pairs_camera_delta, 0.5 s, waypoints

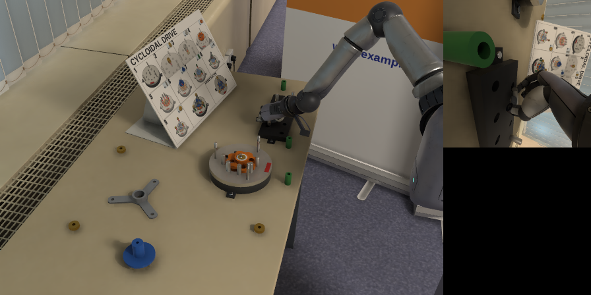R 150 -83 1554, 1 22 98, -100 0 1, 3, tips 14 27 91, 15 50 92, 5 36 62, -8 34 55. Base. Camera 903, 0 -79 -61

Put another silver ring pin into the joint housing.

position x=+1 y=-5 z=-3 rotation rx=+0.0 ry=+0.1 rz=-0.1 grip=-3 thumb thumb_x=+1 thumb_y=+3 thumb_z=-2 index index_x=+1 index_y=-5 index_z=-2 middle middle_x=+0 middle_y=+0 middle_z=-3 ring ring_x=+0 ring_y=+0 ring_z=-3
